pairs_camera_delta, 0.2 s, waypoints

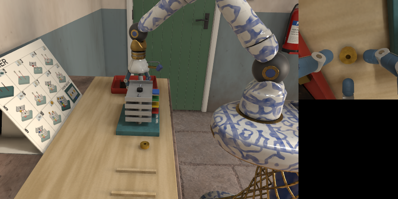R -46 -39 1026, -1 89 45, -72 30 -63, 48, tips 0 -32 146, 27 16 146, -28 16 146. Base. Camera 487, 2 -89 -45

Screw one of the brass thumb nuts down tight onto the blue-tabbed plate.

position x=+1 y=+8 z=+5 rotation rx=-0.3 ry=+0.3 rz=+0.6 grip=-1 thumb thumb_x=+0 thumb_y=+0 thumb_z=+0 index index_x=+0 index_y=+0 index_z=+0 middle middle_x=+0 middle_y=+0 middle_z=+0 | base forward=+0 left=+0 turn_left=+0.0
